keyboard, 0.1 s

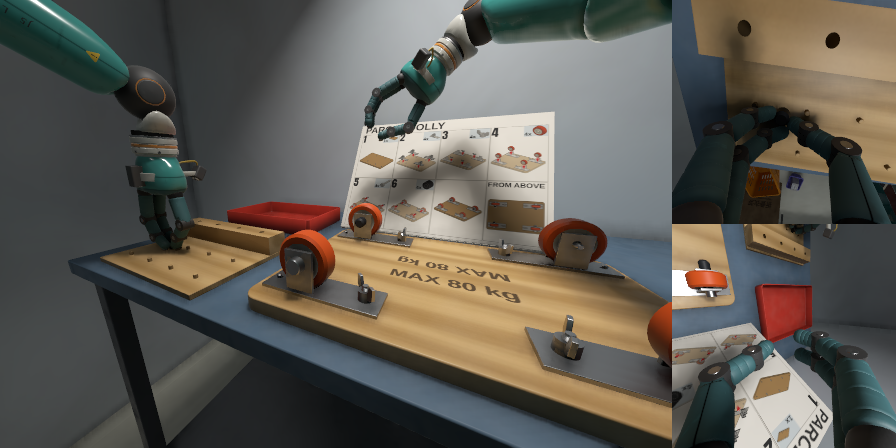R 89 -80 512, -69 69 22, -62 -71 32, 22, tips 0 -20 146, 12 18 147, -12 19 147. L -298 131 385, -6 100 5, 92 7 -38, 4, tips 0 12 144, 12 -16 147, -12 -1 144. Base. Camera 156, 0 25 97, 100 0 0

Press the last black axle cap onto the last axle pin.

L> x4
